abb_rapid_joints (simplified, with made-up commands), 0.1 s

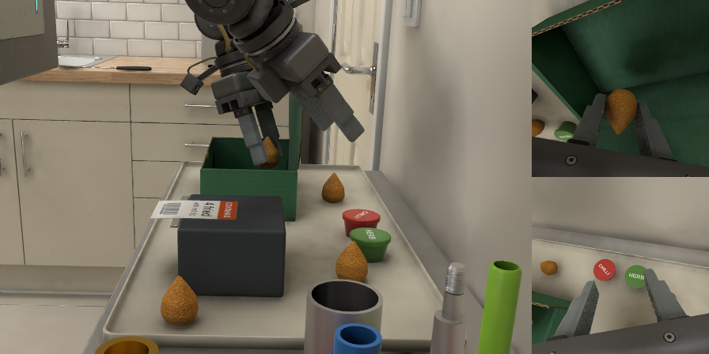R joints 101 50 -100 123 -56 -25 -47, 576 -227 1019, 61 28 -74, 41 -91 -1, 53. L joints 107 -3 -115 105 -56 -11 165, 500 -46 937, 31 -19 -93, 52 85 0, 34. Torso joints 727. Base. Camera 485 -919 1147, 2 96 -27, 100 -1 3
T_ROB_R: MoveAbsJ [101.0,49.9,-99.7,123.1,-55.7,-25.4,-46.6], v10, fine, tool0;
T_ROB_R: g_MoveTo 53.0;
T_ROB_L: MoveAbsJ [107.2,-2.6,-114.7,105.3,-55.6,-10.7,165.2], v10, fine, tool0;
T_ROB_L: g_MoveTo 34.1;
Set_torso [727.2];
Set_base [0.0,0.0,0.0];

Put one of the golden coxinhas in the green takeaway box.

T_ROB_R: MoveAbsJ [101.0,49.7,-99.7,123.1,-55.8,-25.4,-46.5], v10, fine, tool0;
T_ROB_L: MoveAbsJ [102.1,-5.5,-116.9,100.7,-54.4,-14.3,164.0], v300, fine, tool0;
T_ROB_L: g_MoveTo 33.1;
Set_base [-0.1,0.0,0.0];
